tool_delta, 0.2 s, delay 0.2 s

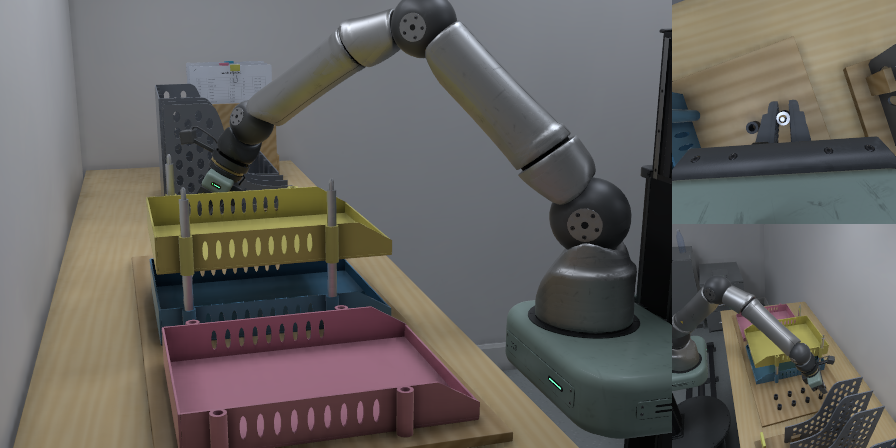R -261 399 1509, -51 86 1, 1 0 100, 12. Camera 468, 0 25 97, 100 1 0

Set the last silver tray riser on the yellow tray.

R511487434500500500488
